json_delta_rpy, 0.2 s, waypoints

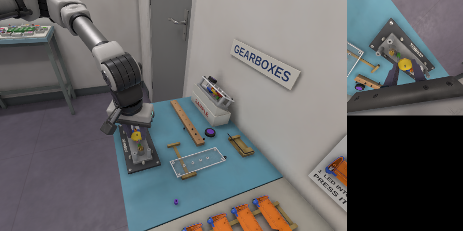R 536 -252 55, 17 5 -98, -32 95 -1, 34. Base. Camera 241 -512 444, 70 33 -63, 47 -88 5

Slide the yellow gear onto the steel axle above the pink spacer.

{"arm": {"position": {"x": 0.1, "y": 0.0, "z": -6.0}, "grip": 0.27}}
